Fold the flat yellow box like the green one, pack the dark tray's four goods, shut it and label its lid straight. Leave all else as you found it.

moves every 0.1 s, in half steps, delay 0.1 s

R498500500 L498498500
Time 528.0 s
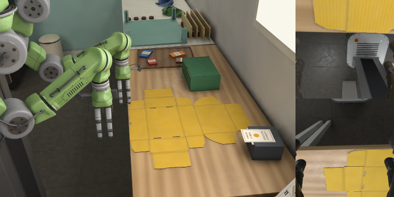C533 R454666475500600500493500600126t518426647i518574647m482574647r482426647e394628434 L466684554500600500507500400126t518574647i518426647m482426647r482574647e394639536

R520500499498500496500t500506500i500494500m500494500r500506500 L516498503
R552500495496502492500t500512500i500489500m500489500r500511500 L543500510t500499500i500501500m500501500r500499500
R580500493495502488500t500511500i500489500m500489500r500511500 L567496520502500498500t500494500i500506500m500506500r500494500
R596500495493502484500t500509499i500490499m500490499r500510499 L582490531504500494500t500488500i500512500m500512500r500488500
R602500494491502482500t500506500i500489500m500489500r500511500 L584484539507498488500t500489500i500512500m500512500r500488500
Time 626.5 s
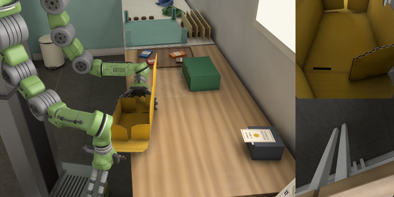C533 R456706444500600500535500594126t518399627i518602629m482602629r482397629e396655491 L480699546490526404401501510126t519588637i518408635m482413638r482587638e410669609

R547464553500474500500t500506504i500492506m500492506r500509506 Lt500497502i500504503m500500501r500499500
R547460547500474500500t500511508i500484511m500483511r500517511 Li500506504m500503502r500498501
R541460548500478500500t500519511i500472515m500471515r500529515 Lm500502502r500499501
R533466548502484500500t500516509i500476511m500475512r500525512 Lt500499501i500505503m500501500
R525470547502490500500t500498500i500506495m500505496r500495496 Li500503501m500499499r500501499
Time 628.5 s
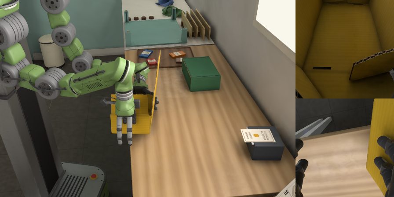C533 R473678478500600499509501600109t518431647i518556650m482556650r482432647e403638502 L480699547492525404400501509126t518589637i518406633m482414639r482586638e409670609

R500512540t500504499e497508512 Lt500497501i500508505m500500499
R501516544t500505500i500507498m500507498r500504500
R503520546t500505500m500511497r500505500 Lt501495503i500510506m500502501r500497502
R503526546t500507500i500511497m500511497r500505500 Lt501493505i500512508m500505503r500494503
R501530544t500507500r500505500 Li500513507
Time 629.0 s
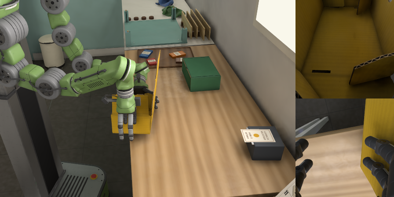C533 R474680484501600501509499600082t518440647i518537649m482537649r482439647e402639504 L480699549492524403400500508126t517592634i518405633m482413637r482587638e409670610

R500532542t500508500i500514498m500515498r500505500
R498534542t500507500r500505500
R498534542t500509500i500521500m500522500r500511500
R498536542i500529500m500530500r500510500
R500536542t500507500i500532500r500511500
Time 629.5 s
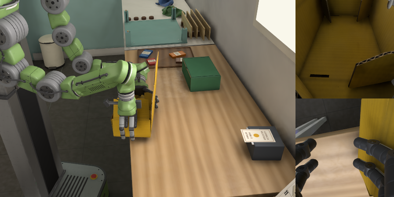C533 R474685488501600501509499600052t518452647i518520645m482520645r482449646e402643505 L481699550493523403400501508126t517595633i518406633m482411637r482588637e409670610

R498534540i500538500m500538500
R498530540t500504500i500525501m500525501r500503500
R498528540t500505500i500521502m500521502r500505500 Lm500507504r500493504
R500526538t500505500i500517502m500517502r500505500
R498530534t500505500r500505500
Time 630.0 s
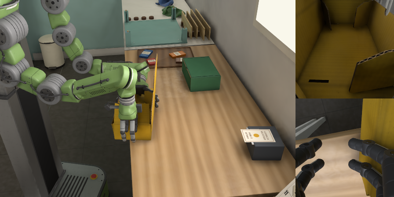C533 R475691489501600501509499600036t518460647i518511642m482512642r482459646e401647506 L481698550493523403400501508126t517596632i518406633m482411636r482590636e410670610

R498536528t500505500i500521505m500521505r500505500
R497544524t500505500r500505500
R497548522t500505500i500521507m500520506r500509500 Li500512507
R495552520t500505500r500505500
R504504496500500500500i500529508m500529507r500505500 L504502496500500500500
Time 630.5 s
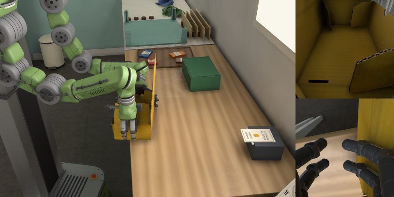C533 R475691491503600503509497600020t518468647i518504639m482504640r482468647e402647505 L480698550493523403400501507126t517595633i518406633m482411636r482589636e410670610

Ri500535508m500535508
Ri500534505m500533505
Ri500529502m500528502
Ri500529502m500528502
Ri500529501m500528501
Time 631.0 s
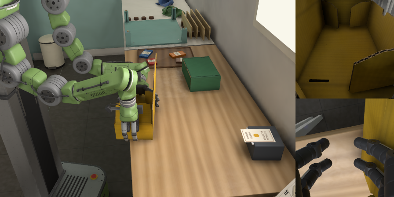C533 R476690488503600504509496600037t518470647i518523646m482524646r482471647e401647505 L481698552494522403400501507126t518593634i518408634m482412637r482588637e409670610

Ri500529500m500527500
Ri500528500m500527500
Ri500528500
Ri500527499
Rm500525499
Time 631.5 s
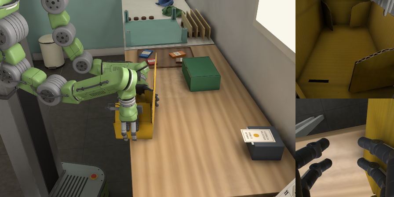C533 R476691487503600503509497600041t518470647i518528647m482528647r482471647e401647505 L481698552494522403400501507126t518594634i518407634m482411637r482589637e409670611

Ri500527499
hold
hold
hold
hold
hold
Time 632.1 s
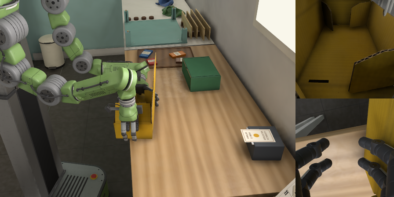C533 R476691487503600503509497600042t518470647i518528647m482529647r482471647e401647505 L481698552494521403400501507126t518593634i518407634m482411637r482589637e409670611

hold
Rm500523499
hold
hold
hold
hold
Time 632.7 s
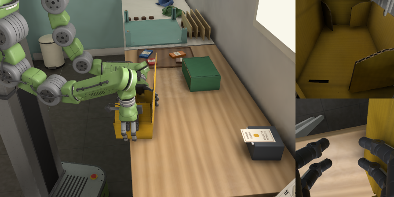C533 R476691487503600503509497600043t518470647i518529647m482529647r482471647e401647505 L481698552494521403400501507126t518594634i518407634m482411637r482589636e409670611

hold
hold
hold
hold
Rm500522500
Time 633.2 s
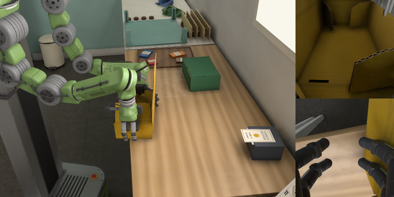C533 R476691487503600503509497600043t518470647i518529647m482529647r482471647e401647505 L481698552494521403400501507126t518594634i518407634m482411637r482589636e409670611

hold
hold
hold
hold
hold
hold
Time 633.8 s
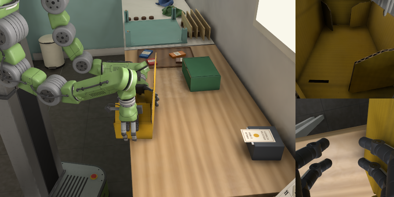C533 R476691487503600503509497600043t518470647i518529647m482529647r482471647e401647505 L481698552494521403400501507126t518594634i518407634m482411637r482589636e409670611

hold
hold
hold
hold
Rm500521500
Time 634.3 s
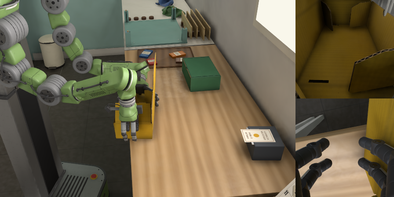C533 R476691487503600503509497600043t518470647i518529647m482529647r482471647e401647505 L481698552494521403400501507126t518594634i518407634m482411637r482589636e409670611

hold
hold
hold
hold
hold
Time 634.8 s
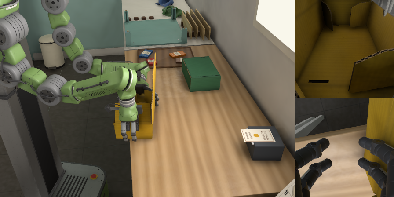C533 R476691487503600503509497600043t518470647i518529647m482529647r482471647e401647505 L481698552494521403400501507126t518594634i518407634m482411637r482589636e409670611

hold
hold
hold
hold
Rm500520500
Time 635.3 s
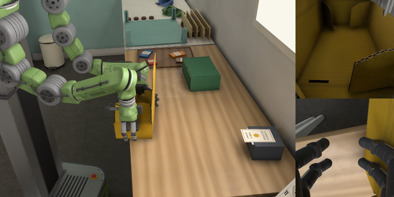C533 R476691487503600503509497600043t518470647i518529647m482529647r482471647e401647505 L481698552494521403400501507126t518594634i518407634m482411637r482589636e409670611

hold
hold
Ri500527499
hold
hold
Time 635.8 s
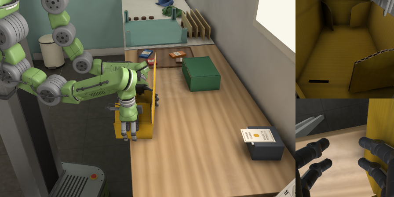C533 R476691487503600503509497600043t518470647i518529647m482529647r482471647e401647505 L481698552494521403400501507126t518594634i518407634m482411637r482589636e409670611

hold
hold
hold
hold
hold
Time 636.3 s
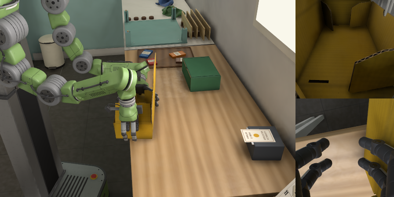C533 R476691487503600503509497600043t518470647i518529647m482529647r482471647e401647505 L481698552494521403400501507126t518594633i518407634m482411637r482589636e409670611

hold
Rm500519501
hold
hold
Rm500519500
